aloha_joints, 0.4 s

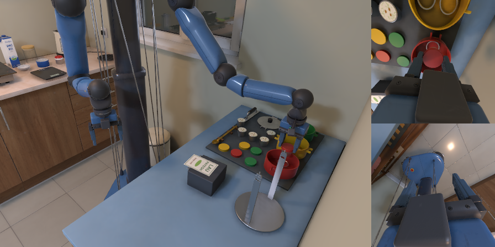R joints -14 -25 134 0 -109 14, 270 -170 119, 0 0 -100, 0 -100 0, 94. L joints 30 37 58 -5 -95 87, 560 517 115, -4 8 -100, 88 47 0, 49. Torso joints 773. Base. Camera 1140 -186 716, -78 32 -53, 37 93 3
[0.526, 0.637, 1.019, -0.088, -1.653, 1.523, 0.53, -0.236, -0.428, 2.338, 0.000, -1.909, 0.236, 1.00, 0.773, 0.000, 0.000, 0.000]

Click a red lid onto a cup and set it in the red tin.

[0.525, 0.656, 0.855, -0.088, -1.507, 1.539, 0.44, -0.236, -0.428, 2.338, 0.000, -1.909, 0.236, 1.00, 0.773, 0.000, 0.000, 0.000]
